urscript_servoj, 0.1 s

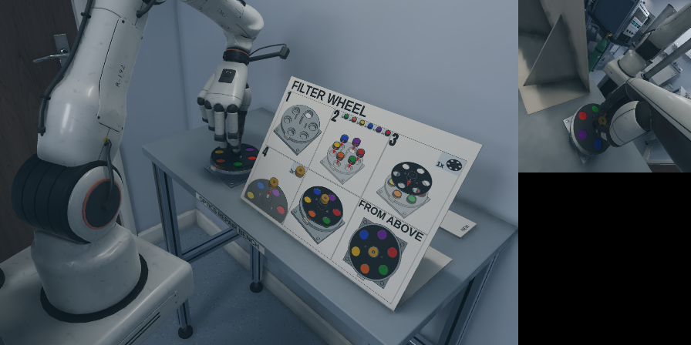R joints -10 32 86 -46 124 133, 527 50 942, -1 -1 -100, -97 -25 1, 13, tips 20 48 176, 33 84 177, 8 80 178, -15 61 79, -31 60 72. Torso joints 488. Base. Camera -191 -490 1408, 71 46 -53, 55 -84 0
servoj([-0.1750, 0.5521, 1.5010, -0.8047, 2.1620, 2.3264])
rq_move(230)
set_thumb([0.020, 0.048, 0.176])
set_index([0.033, 0.084, 0.177])
set_middle([0.008, 0.080, 0.178])
set_ring([-0.015, 0.061, 0.079])
set_little([-0.031, 0.060, 0.072])
set_torso([0.488])
set_base([0.000, 0.000, 0.0000])

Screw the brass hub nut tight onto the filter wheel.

servoj([-0.1732, 0.5488, 1.5022, -0.8010, 2.1631, 2.3212])
rq_move(227)
set_thumb([0.020, 0.047, 0.176])
set_index([0.033, 0.086, 0.177])
set_middle([0.008, 0.082, 0.178])
set_little([-0.030, 0.059, 0.072])
set_base([0.000, 0.000, -0.0003])
